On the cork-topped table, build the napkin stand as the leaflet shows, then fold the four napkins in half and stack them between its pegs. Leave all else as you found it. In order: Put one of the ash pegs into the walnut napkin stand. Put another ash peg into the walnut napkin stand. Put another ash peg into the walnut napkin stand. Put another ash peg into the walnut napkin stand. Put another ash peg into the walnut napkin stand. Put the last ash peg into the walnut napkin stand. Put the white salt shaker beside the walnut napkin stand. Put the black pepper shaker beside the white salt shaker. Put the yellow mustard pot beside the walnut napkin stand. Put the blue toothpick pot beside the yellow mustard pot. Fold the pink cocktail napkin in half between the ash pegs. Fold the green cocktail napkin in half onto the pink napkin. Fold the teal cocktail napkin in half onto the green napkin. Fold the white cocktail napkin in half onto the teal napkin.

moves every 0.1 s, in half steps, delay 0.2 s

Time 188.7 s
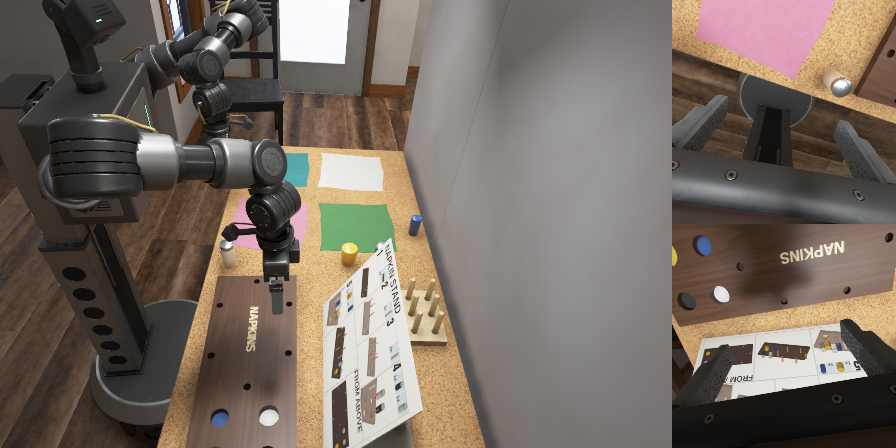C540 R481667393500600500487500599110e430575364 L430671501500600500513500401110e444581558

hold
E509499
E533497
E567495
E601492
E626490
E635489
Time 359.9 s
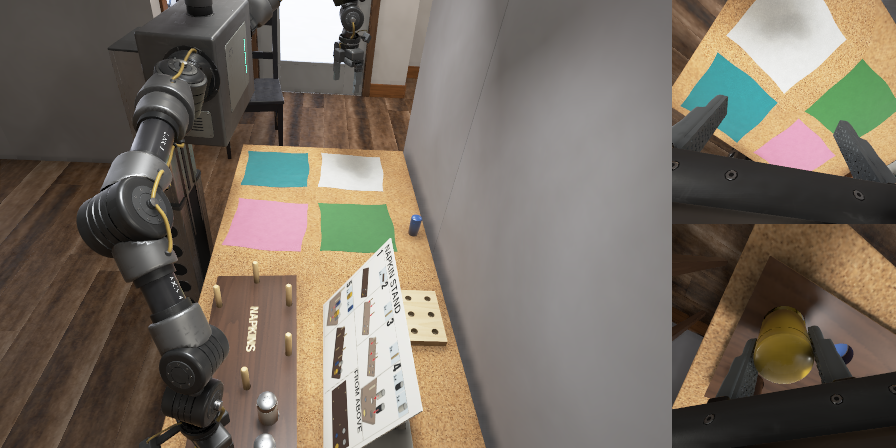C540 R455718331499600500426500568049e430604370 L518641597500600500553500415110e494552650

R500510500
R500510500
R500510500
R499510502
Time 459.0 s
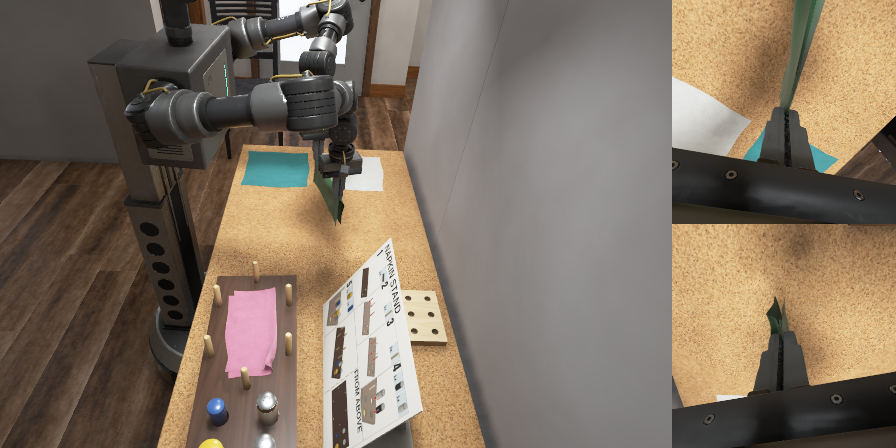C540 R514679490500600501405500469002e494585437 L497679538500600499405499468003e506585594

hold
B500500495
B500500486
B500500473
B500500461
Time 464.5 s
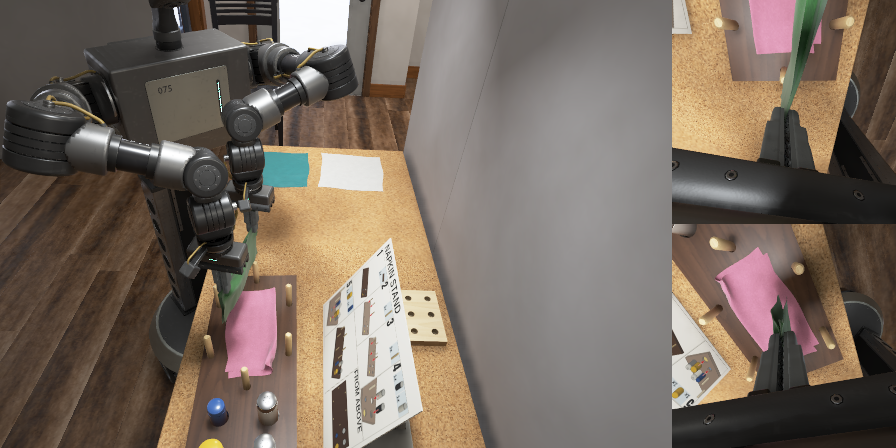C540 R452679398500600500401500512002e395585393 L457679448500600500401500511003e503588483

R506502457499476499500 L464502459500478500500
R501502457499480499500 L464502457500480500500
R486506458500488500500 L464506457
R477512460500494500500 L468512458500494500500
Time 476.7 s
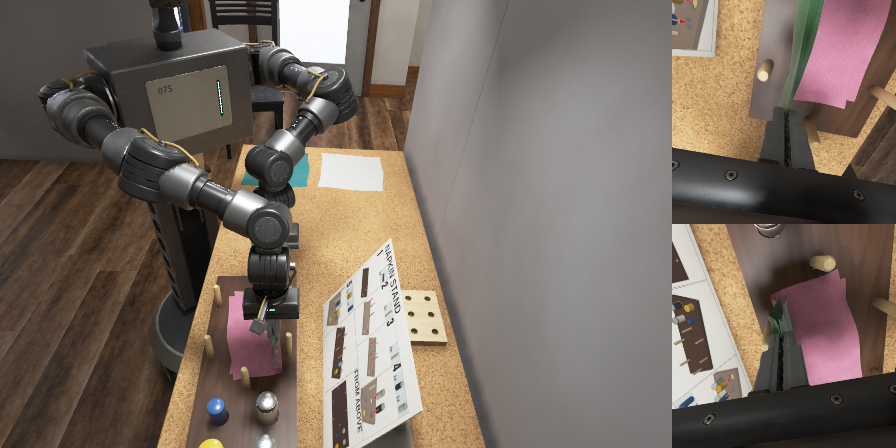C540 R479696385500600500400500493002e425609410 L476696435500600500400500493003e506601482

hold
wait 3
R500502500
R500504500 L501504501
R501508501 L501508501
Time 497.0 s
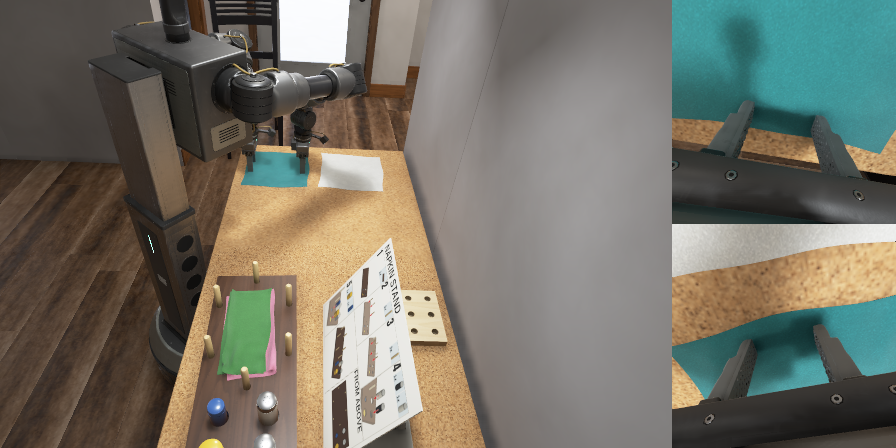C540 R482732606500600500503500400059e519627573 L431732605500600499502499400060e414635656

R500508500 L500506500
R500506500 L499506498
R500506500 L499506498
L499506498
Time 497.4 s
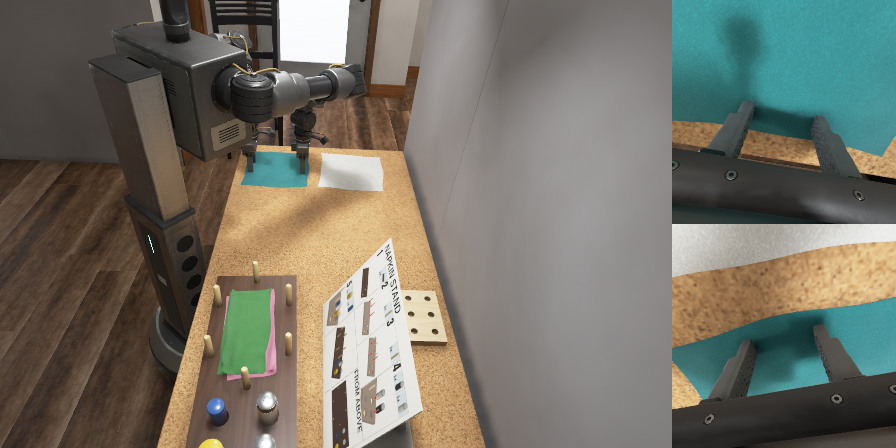C540 R482733606500600500503500400059e519628573 L431733605500600500502500400060e414635656

hold
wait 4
L499506498500498500500
hold
hold
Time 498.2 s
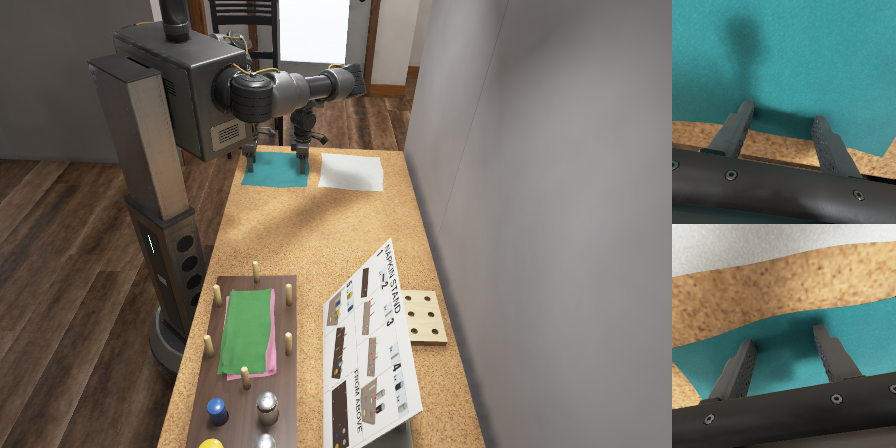C540 R482733606500600500503500400059e519628573 L431733605500600500502500400060e415636656

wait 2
L499504498498500501500
hold
R500504500
L499506498
hold
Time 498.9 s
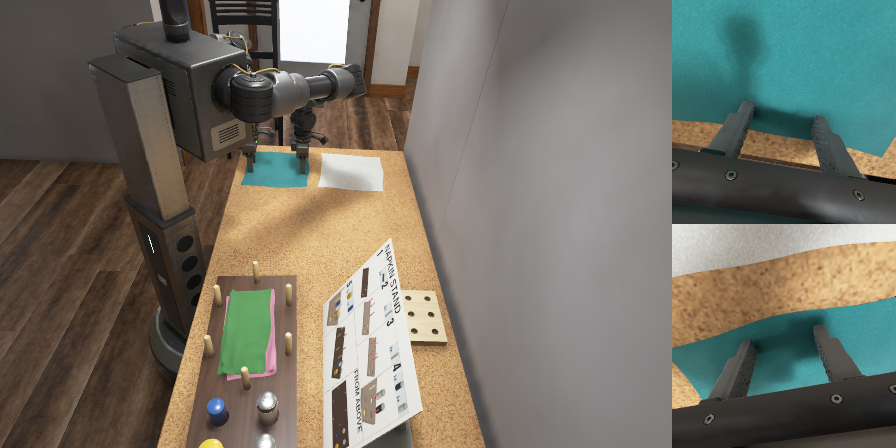C540 R482733606500600500503500400059e519628573 L431733605500600500502500400060e414636656

R500506500
hold
hold
R500506500498500501500
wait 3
R500504500500500500492 L499506498497500500490
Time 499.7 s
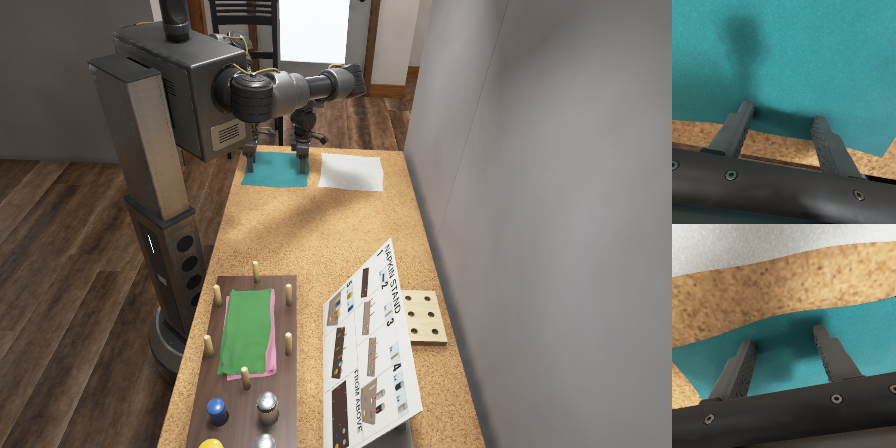C540 R482733606500600500503500400059e519628573 L431733605500600500502500400060e414636656

L499504498497500500490
R500506500 L499506498500500500490
hold
L500506497498500501503
R499506498498500501500
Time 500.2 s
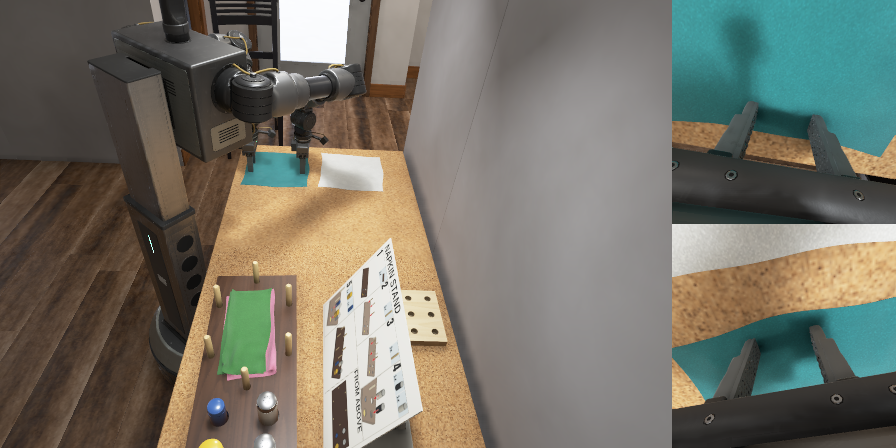C540 R482733607500600500503500400052e519628573 L431733605500600500502500400051e414636656

R499506498498500501494 L500504500499500498492
L500504500499500498490
R500506497 L500506500499500498490
L499506498498500501494
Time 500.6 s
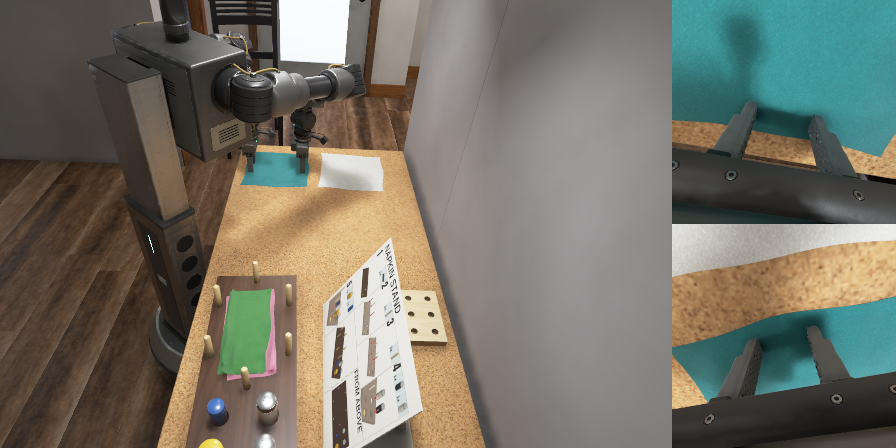C540 R482733607500600500503500400047e518628573 L431733605500600500502500400054e414636656

L500506497498500501503
hold
R500506497497500500492 L500504500500500500491
hold
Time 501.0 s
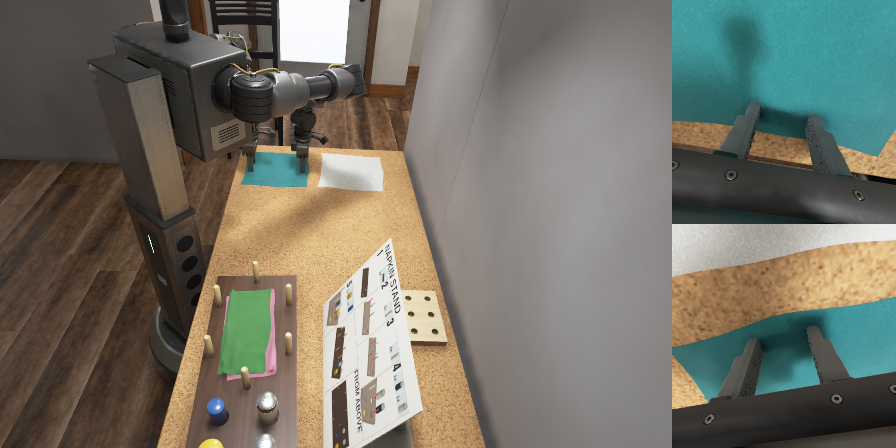C540 R482733607500600500503500400047e519628573 L431733605500600500502500400048e414636656

L500506500499500498497
R500508497
hold
L499506498498500501503
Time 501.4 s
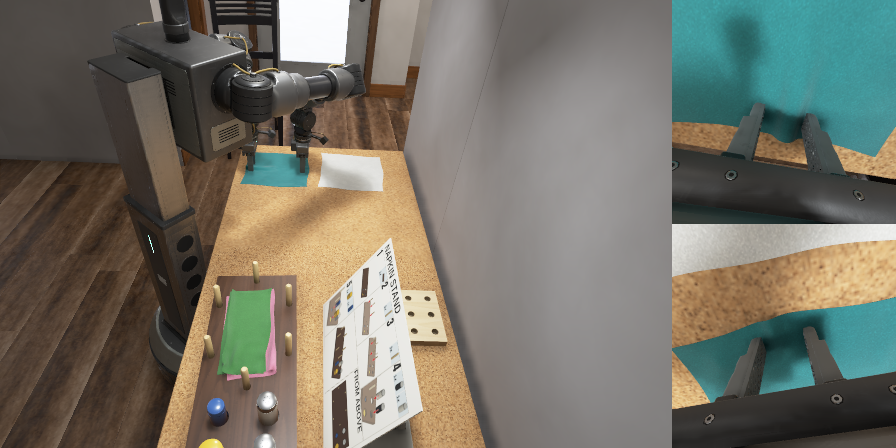C540 R482733607500600500503500400040e518628573 L431733605500600500502500400039e414636656

R500506497
hold
R500506497498500501503
hold
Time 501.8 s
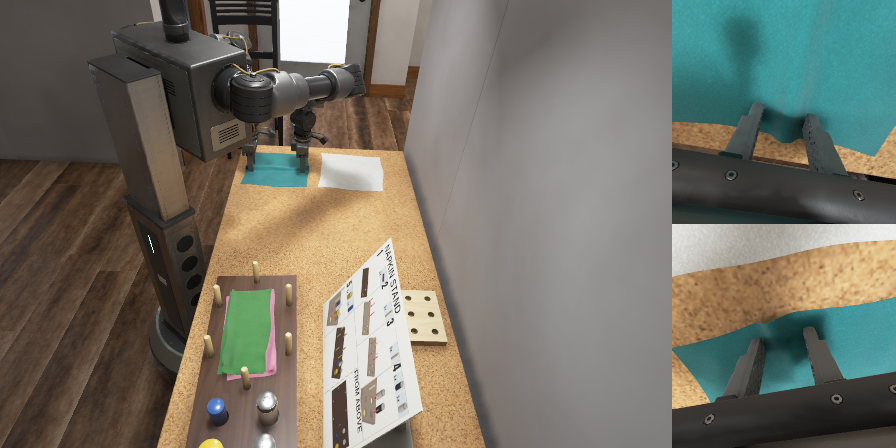C540 R482733607500600500503500400040e518628573 L431733604500600499502500400042e414636656

hold
R502506499497500500497
hold
hold
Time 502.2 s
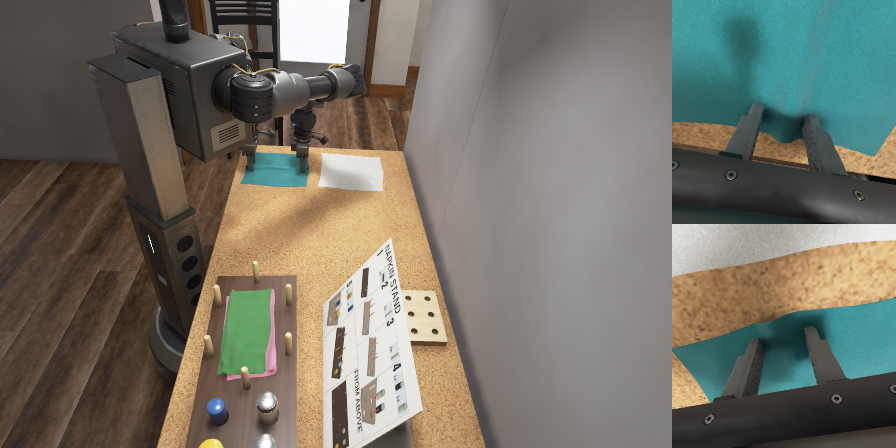C540 R482733607500600500503500400043e518628573 L431733604500600500502500400042e414636656

hold
R500506497500500500500
hold
R500506497498500501492 L500504500500500500490
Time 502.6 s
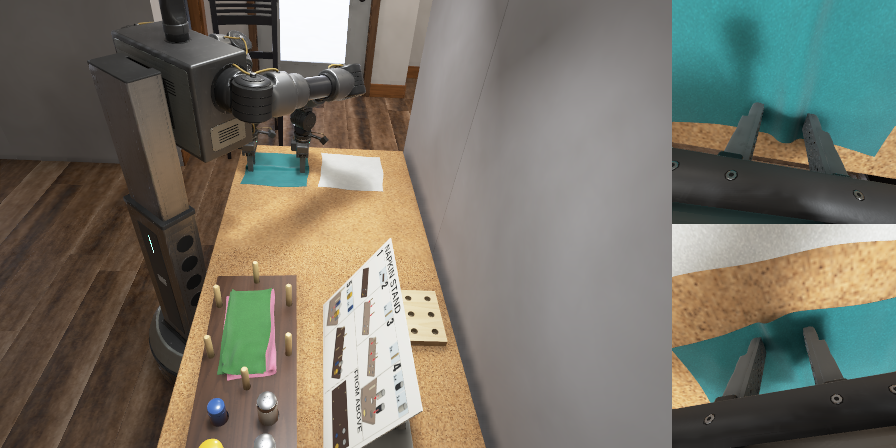C540 R482733607500600500503500400040e518628573 L431733604500600500502500400042e414636656

L500506500500500500490
L500506500500500500490
hold
R502508499
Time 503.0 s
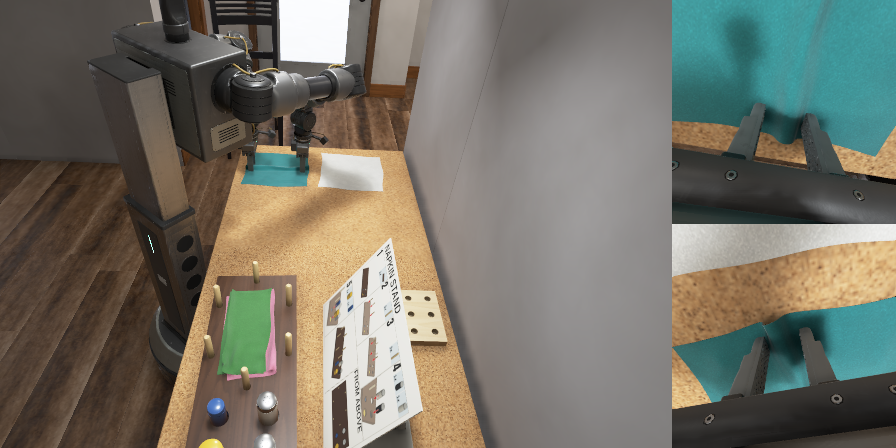C540 R482733606500600500503500400033e519628573 L431733604500600500502500400033e415636656

hold
R502506499500500500492 L500506503498498501493
hold
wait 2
R500506500500500500492 L500506497499500498490
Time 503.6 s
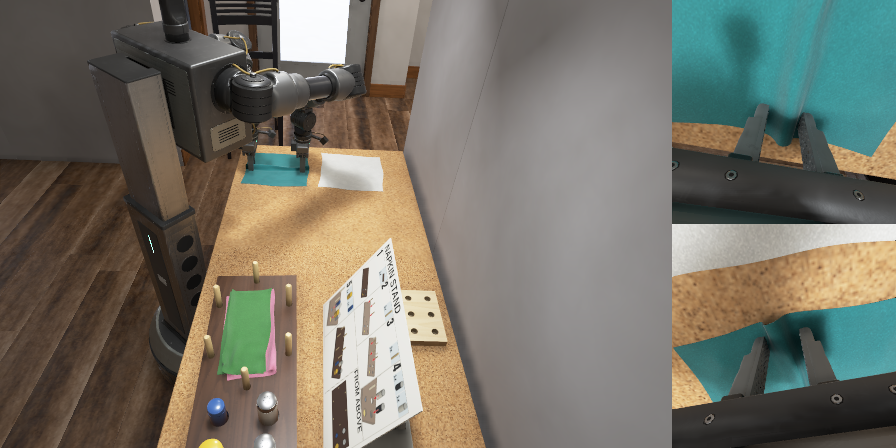C540 R482733606500600500503500400026e519628573 L431733605499600500503500400027e414636656

L500504497499500498490
L499506498500500500503
hold
hold
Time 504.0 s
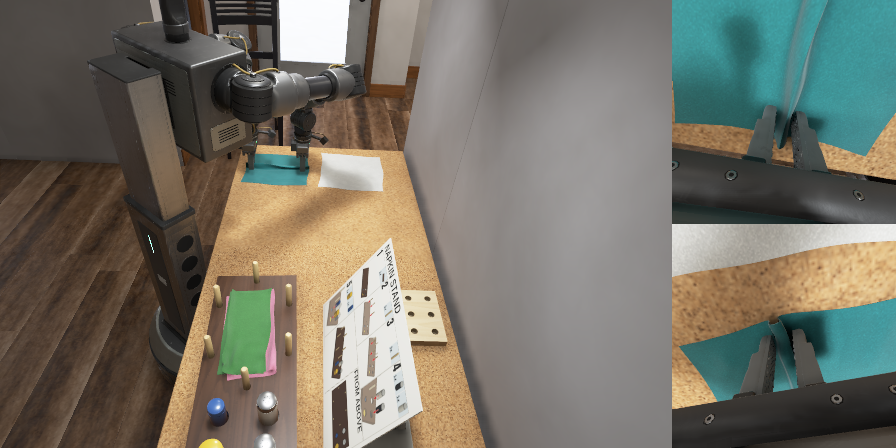C540 R482733606500600500503500400019e519628573 L431733605500600500503500400018e414636656

hold
R500506500498500501503
hold
hold
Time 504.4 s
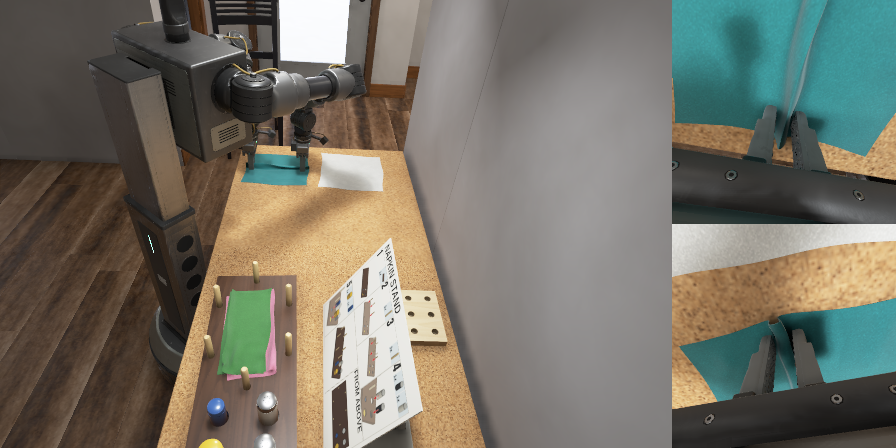C540 R482733606500600500503500400019e519628573 L431733605500600500503500400020e414636656

hold
R501506502500500500500
hold
hold
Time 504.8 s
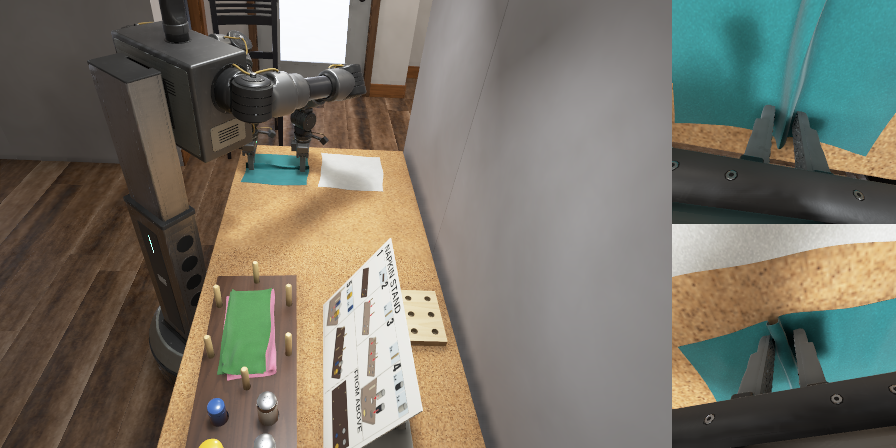C540 R482733606500600500503500400021e519628573 L431733605500600500503500400020e414636656

R500506500500500500490 L500506500498500501490
R500506500500500500490 L500506500498500501490
R501506502500500500490 L500506500500500500490
L499506498499500498497
R500506500 L499506498499500498503
hold
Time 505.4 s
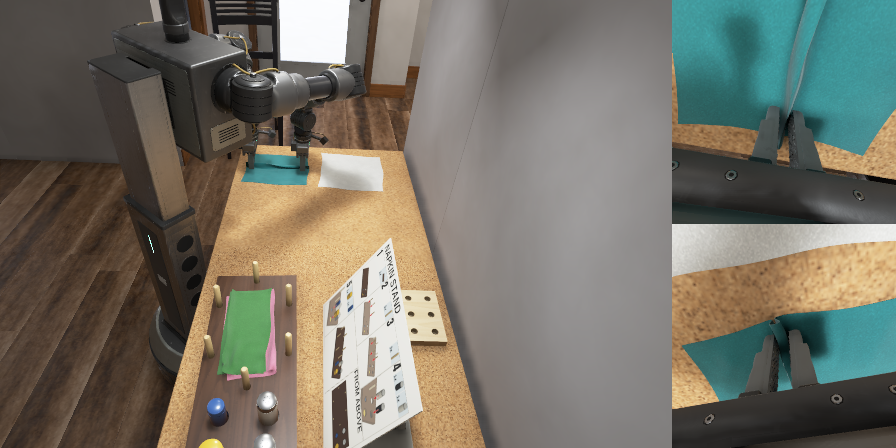C540 R482733606500600500503500400012e519628573 L431733605500600500503500400012e414636656

R500506500500500500495 L500506500500500500493
L500506500498500501493
L500506500498500501493
hold
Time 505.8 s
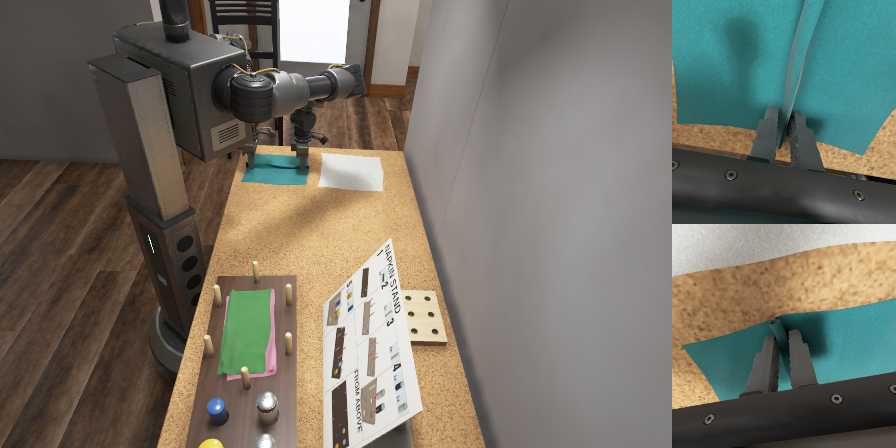C540 R482733606500600500503500400012e519628573 L431733604500600500503500400013e414636656

R500508500498500501495 L500504500500500500500
R500506500498500501495 L500506500500500500495
hold
hold
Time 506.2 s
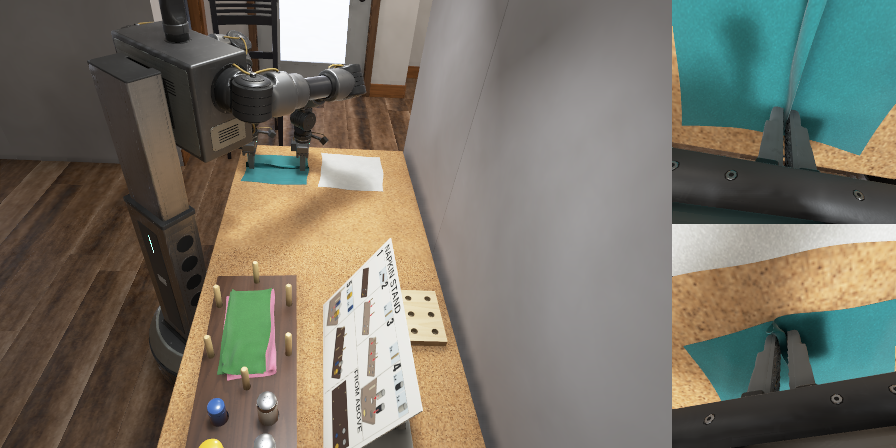C540 R482733606500600500503500400010e519628573 L431733605500600499503499400002e414636656

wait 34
R502504499 L500502500
R502502499 L500500500500498500500
R500496500 L500494500
R500488500 L500486500
R500478500500498500500 L499476498
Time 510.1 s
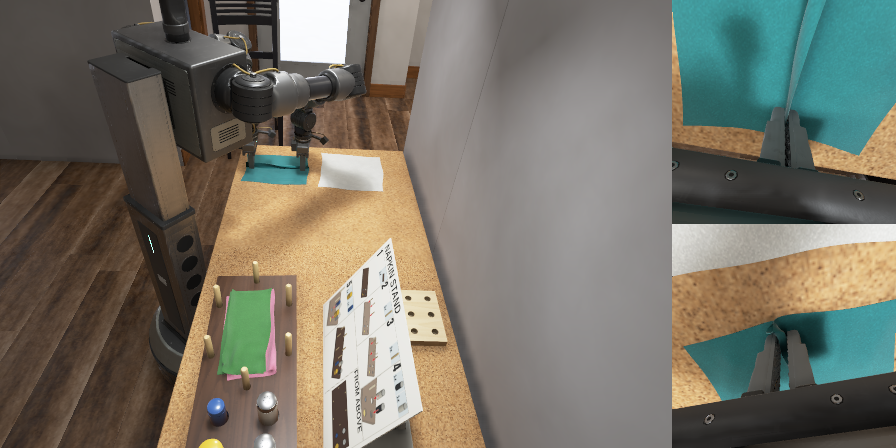C540 R482733606500600500503500400009e519628573 L431733605500600499504499400002e414636656

R499470498 L499472498
R499466498 L500468500
R500464500 L500466500
R502464499 L500464500
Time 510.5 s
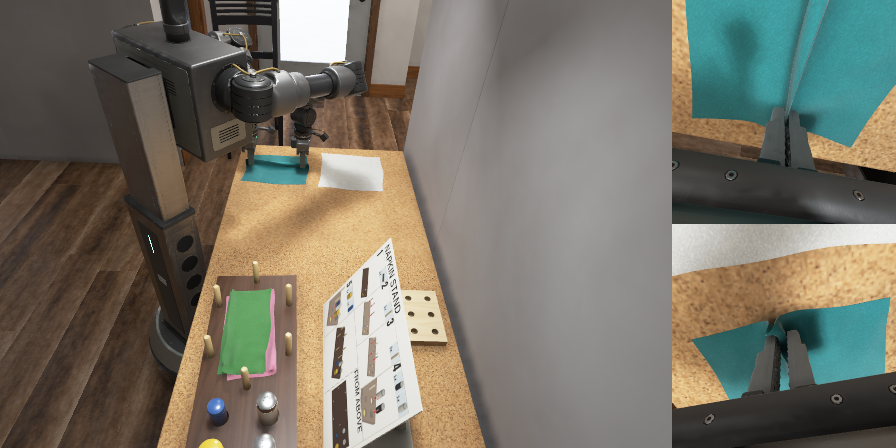C540 R482728606500600500504500400009e520624573 L431728605500600500503500400002e415632657

R502464499 L500462500
R500464500 L500462500
R500464500 L500464500
R500462500e501468502 L500464500
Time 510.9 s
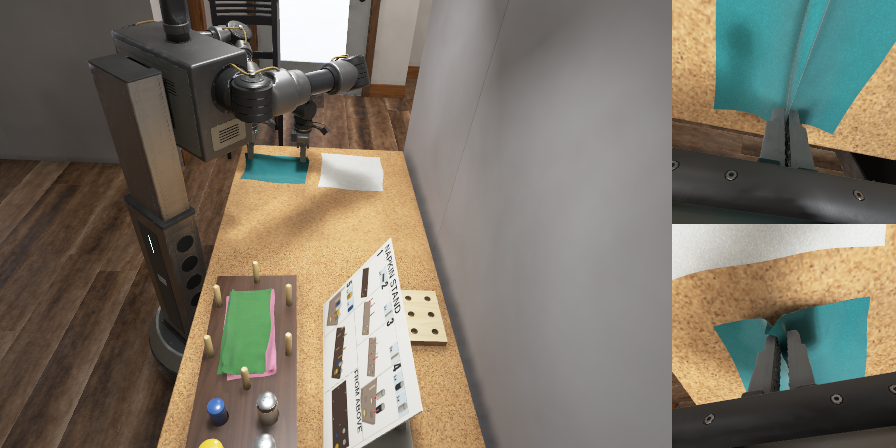C540 R482721606500600500504500400009e521619572 L431720605500600500503500400002e415626657

R500464500e502466499 L500464500
R500464500 L500464500
R500464500 L499464498
R500464500 L500464500
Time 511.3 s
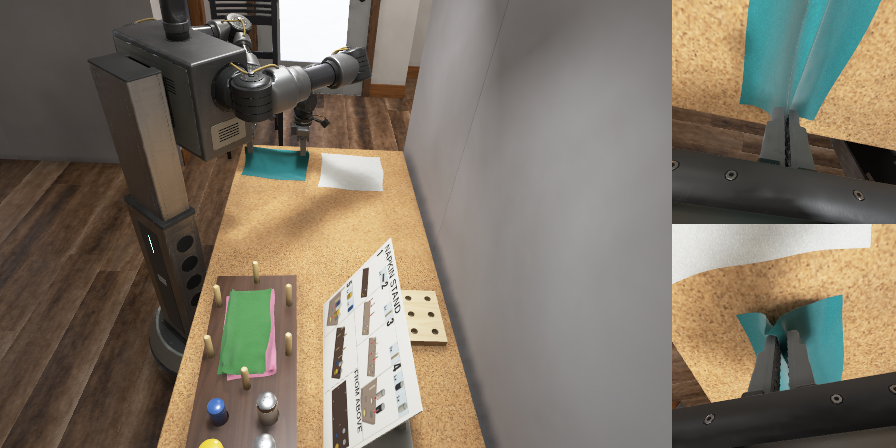C540 R482714606500600500504500400009e521613572 L431713605500600499504499400002e416620658

R500468500 L500468500e505462496
R499476498 L500474500e503462498
R500480500 L500480500e507464492
R501484502 L499486498e505472493
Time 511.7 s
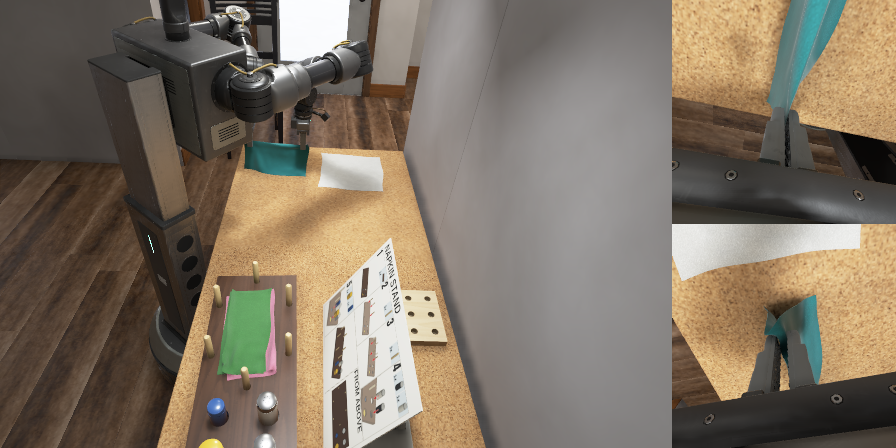C540 R482708606500600500504500400009e522609571 L431707605500600500503500400002e416613657

L500490500e505474493
R500496500 L498496501500500500500e503484495
L500498500
hold
